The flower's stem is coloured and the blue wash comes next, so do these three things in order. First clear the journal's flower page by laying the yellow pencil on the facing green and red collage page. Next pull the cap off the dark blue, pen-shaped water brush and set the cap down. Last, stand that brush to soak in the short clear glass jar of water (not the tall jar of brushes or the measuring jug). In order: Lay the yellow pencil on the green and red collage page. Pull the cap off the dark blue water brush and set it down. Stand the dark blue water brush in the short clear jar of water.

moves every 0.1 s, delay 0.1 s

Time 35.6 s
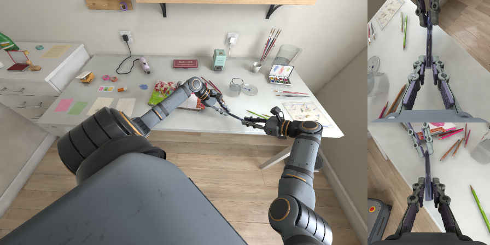C554 R577630347438551559567494574015e564597247 L554631364578559482450543424013e450608319

L491500502
hold
hold
hold
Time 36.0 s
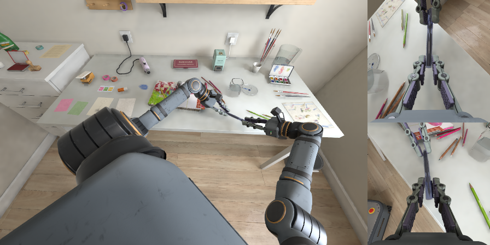C554 R578630347439551561568494573016e564598246 L553631363578560484451542424012e449608318

R510499496499500498500 L495500505501501502500
R510499496499497498500 L497500508501504502500
R510499497499495499500 L498500509501506502500
R510499496500495500500 L498499509501505501500
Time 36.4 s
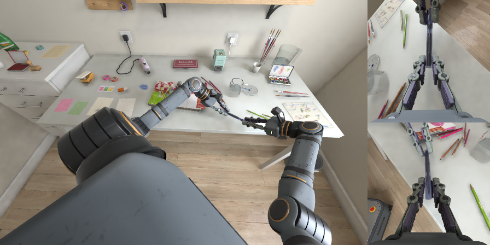C554 R578630347437552558565495576015e566595248 L554631365577560480448542426012e452608320

R510499495501496501500 L497499507501503501500
R509498493503497502500
R508498492503499503500
R508499492503499503500 L494499504
